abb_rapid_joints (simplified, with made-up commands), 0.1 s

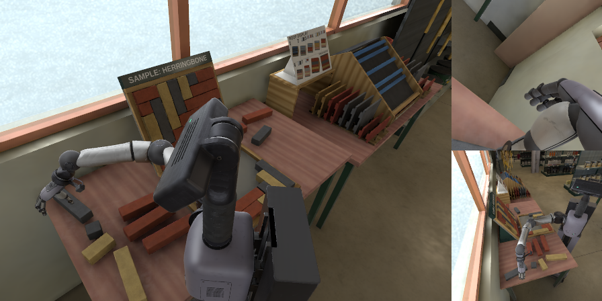R joints 86 51 93 70 -81 -54 -21, 630 -227 896, 1 -2 -100, 81 58 0, 74, tips 12 -4 105, 17 83 106, 3 83 105, -11 83 102. Torso joints 717. Base. Camera 46 333 1720, 0 -75 -66, -100 -5 6
MoveAbsJ [86.3,50.6,92.9,69.6,-81.1,-53.5,-20.8], v10, fine, tool0;
g_MoveTo 74.2;
Set_thumb [12.4,-4.1,104.7];
Set_index [17.3,82.8,105.6];
Set_middle [3.4,82.6,105.2];
Set_ring [-10.7,82.5,102.1];
Set_torso [717.0];
Set_base [0.0,0.0,0.0];

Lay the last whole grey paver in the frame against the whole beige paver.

MoveAbsJ [84.9,50.2,95.6,62.2,-74.5,-57.3,-40.7], v300, fine, tool0;
g_MoveTo 74.4;
Set_thumb [12.5,-4.1,104.7];
Set_index [17.7,82.9,105.3];
Set_middle [3.3,82.2,105.2];
Set_ring [-10.6,82.5,101.9];
